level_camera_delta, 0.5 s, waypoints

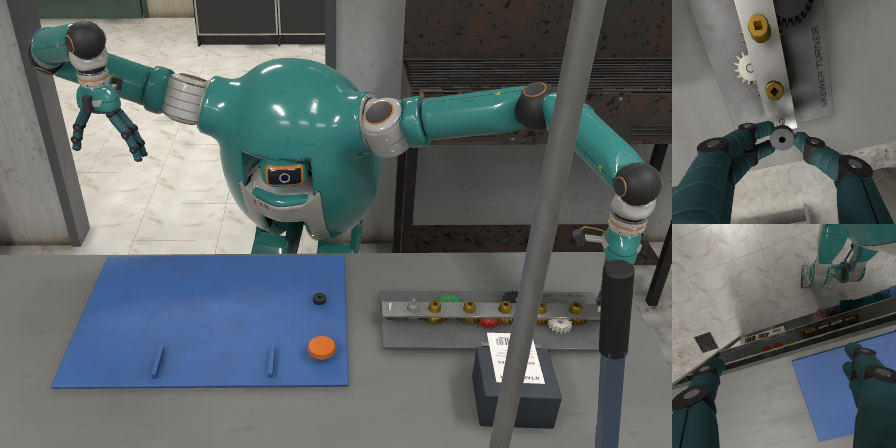R -482 692 1299, 0 100 0, 97 0 -25, 126, tips 0 -75 146, 12 74 147, -12 74 147. L 500 825 984, 0 100 0, 28 0 96, 18, tips 0 18 145, 12 -18 146, -12 -16 146. Base. Camera 902, 0 56 83, 100 0 0

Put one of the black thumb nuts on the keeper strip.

R500500500i500500500m500500500 L495509502500500500484t500495498i500505499m500503499 B500500500
